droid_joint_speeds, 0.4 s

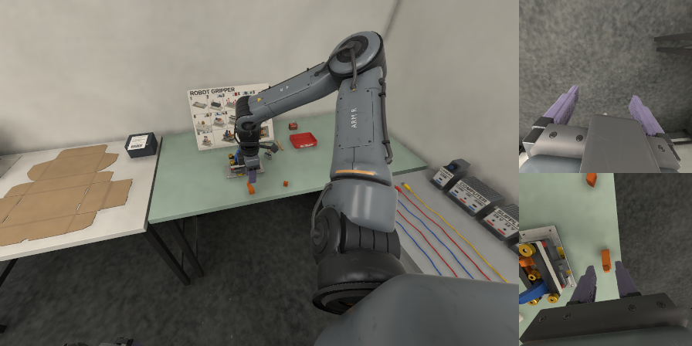R joints 15 125 -46 110 -53 23 77, 260 -625 898, 0 0 -100, -37 93 0, 36. L joints 27 -13 -37 84 18 -114 22, 487 -49 775, 0 0 -100, 0 -100 0, 94. Torso joints 308. Base. Head -84 44. Camera 168 -82 1445, 8 -72 -69, -99 -10 0

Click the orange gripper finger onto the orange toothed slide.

[-0.01, -0.05, -0.03, 0.00, 0.03, -0.06, 0.01, 0.62, 0.00, 0.00, 0.00, 0.00, 0.00, 0.00, 0.00, 0.00, 0.000, 0.000, 0.000, 0.000, 0.00, 0.00]
